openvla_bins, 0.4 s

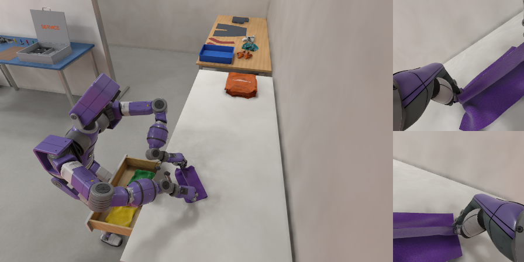R -23 355 1275, 23 51 83, 97 -4 -24, 0, tips 15 43 124, 22 49 125, 7 49 126, -13 47 122. L -88 223 1423, 30 63 72, -92 38 5, 0, tips 4 -54 119, 20 -41 122, 9 -58 129, -12 -47 122. Base. Camera 1956, 2 -75 -66

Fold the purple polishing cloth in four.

136 116 121 141 124 141 0 128 128 128 128 128 128 128 128 128 128 128 128 136 116 121 149 119 140 0 128 128 128 128 128 128 128 128 128 128 128 128 128 128 128
